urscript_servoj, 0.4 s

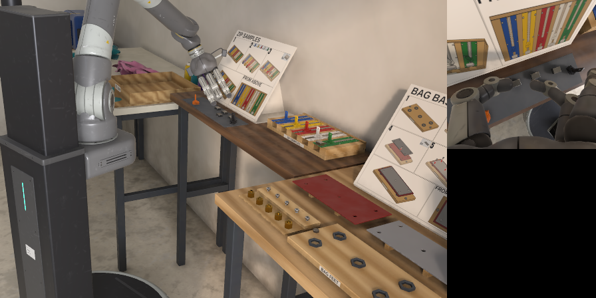R joints -41 27 -33 102 -34 53 144, 651 23 905, 27 -42 -86, -70 -71 13, 30, tips 0 -28 158, 30 124 157, 0 26 160, -30 125 157. Torso joints 620. Camera -727 -1152 1406, 72 59 -37, 65 -76 5
servoj([-0.7173, 0.4782, -0.5719, 1.7791, -0.5852, 0.9255, 2.5146])
rq_move(205)
set_thumb([0.000, -0.028, 0.158])
set_index([0.030, 0.124, 0.157])
set_middle([0.000, 0.026, 0.160])
set_ring([-0.030, 0.125, 0.157])
set_torso([0.620])

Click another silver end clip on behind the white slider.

servoj([-0.7192, 0.5081, -0.5640, 1.7851, -0.5664, 0.8846, 2.5496])
rq_move(204)
set_ring([-0.030, 0.124, 0.157])
